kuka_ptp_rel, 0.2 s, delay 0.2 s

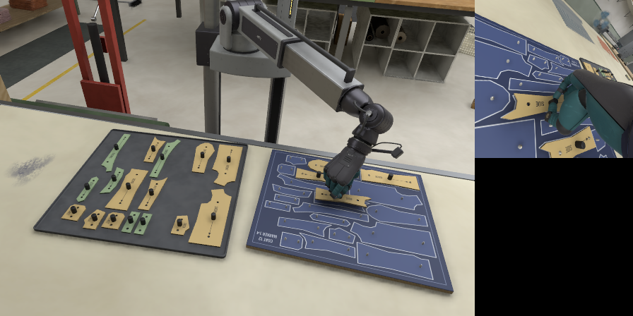R joints -35 85 269 -35 -77 80, 754 368 33, -2 1 -100, 76 -65 -2, 0, tips 18 36 104, 19 58 104, 7 32 72, -8 28 67, -17 31 58. Torso joints 599. Base. Camera 1451 154 685, -78 -8 -62, -14 99 4

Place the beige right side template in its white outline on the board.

PTP_REL {A1 -0.23, A2 -0.33, A3 1.6, A4 -1.29, A5 -0.31, A6 0.86}
